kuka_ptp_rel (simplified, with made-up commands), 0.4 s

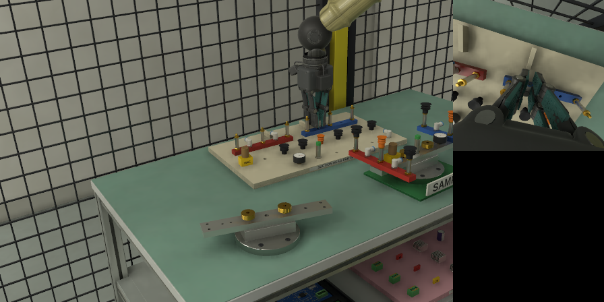R joints 118 26 26 81 -47 -52 55, 870 -303 49, -1 0 -100, -51 -86 0, 10. Torso joints 642. Base. Camera 298 936 570, 53 -75 -41, -83 -55 -7

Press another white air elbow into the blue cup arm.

PTP_REL {A1 -0.56, A2 -0.20, A3 -0.10, A4 -0.26, A5 0.05, A6 0.43, A7 -0.04}
GRIP(0.0)
